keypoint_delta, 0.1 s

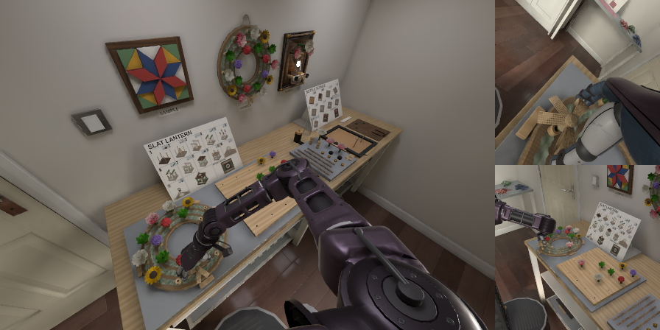R -165 627 163, 0 100 0, -80 0 -60, 75, tips 12 -5 104, 20 86 105, 5 81 105, -9 35 49, -18 34 44. Base. Head -26 44. Camera 709, 0 70 72, 100 0 0

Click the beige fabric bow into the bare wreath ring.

R500506500487500491511500509t500509501i500495501m500497500r500499501l501500501 B500500500 E500500
